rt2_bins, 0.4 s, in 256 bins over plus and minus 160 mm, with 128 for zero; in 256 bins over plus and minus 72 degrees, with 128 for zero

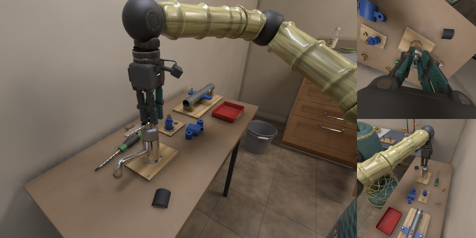R 655 -5 959, 0 0 -100, -23 97 -1, 19. Camera 351 297 1199, 49 -70 -52, -82 -58 0

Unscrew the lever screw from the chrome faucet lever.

0 129 134 128 129 128 49 212
